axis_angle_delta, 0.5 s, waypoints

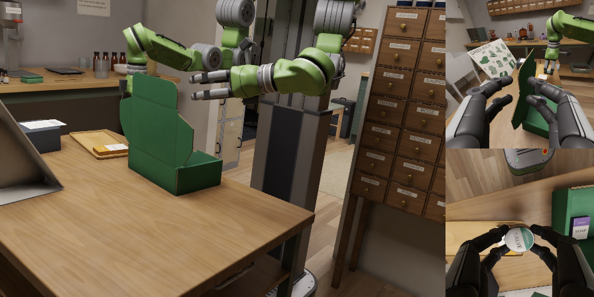R 534 -188 966, 0 -1 -100, 21 98 -1, 33, tips 19 -25 146, 18 25 146, -18 24 146, -18 -24 146. L 631 166 1138, 25 -93 -27, -97 -23 -10, 24, tips 18 20 147, 18 -20 147, -18 -20 147, -18 20 147. Base. Camera 1289 773 1277, -75 -60 -30, -64 76 9

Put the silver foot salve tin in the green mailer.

right position: -0.9 16.0 -1.6; rotation: 0.08 -0.02 1.00 5.3; gripper: 1.9; thumb: -0.1 0.9 -0.3; index: 0.0 -1.6 -0.5; middle: 0.0 -1.5 -0.4; ring: 0.0 1.5 -0.5
left position: 0.0 0.0 0.0; rotation: 0.83 0.48 0.29 0.1; gripper: 2.3; thumb: 0.0 0.0 0.0; index: 0.0 0.0 0.0; middle: 0.0 0.0 0.0; ring: 0.0 0.0 0.0
base: 0.0 0.0 0.0
